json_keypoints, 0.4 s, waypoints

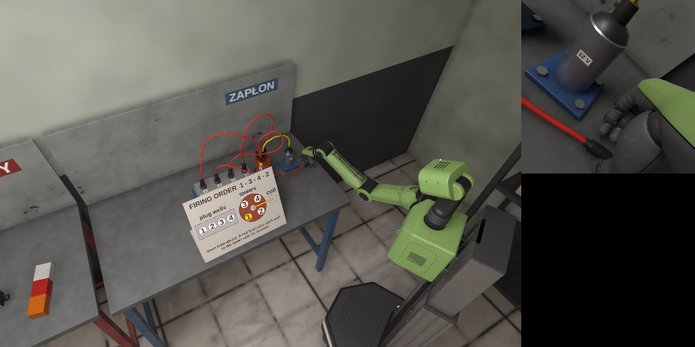R 678 -351 26, -1 -9 -100, 93 -37 2, 28, tips 15 25 124, 24 68 125, 7 69 125, -10 40 66. Base. Camera 176 824 1348, 38 -55 -75, -83 -56 -1
{"arm": {"points": [679.3, -339.5, 145.5, 655.6, -341.7, 25.5, 700.3, -359.7, 26.7], "thumb": [15.1, 25.3, 124.1], "index": [24.0, 68.4, 125.0], "middle": [6.6, 68.6, 124.9], "ring": [-9.9, 40.4, 66.2]}, "base": [0.0, 0.0, 0.000]}

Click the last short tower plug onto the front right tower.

{"arm": {"points": [679.1, -339.6, 135.5, 655.4, -341.6, 15.4, 700.5, -359.7, 16.7], "thumb": [14.6, 24.9, 124.1], "index": [24.1, 67.4, 125.5], "middle": [5.7, 68.9, 124.8], "ring": [-9.9, 40.4, 66.3]}, "base": [-0.1, 0.0, 0.000]}
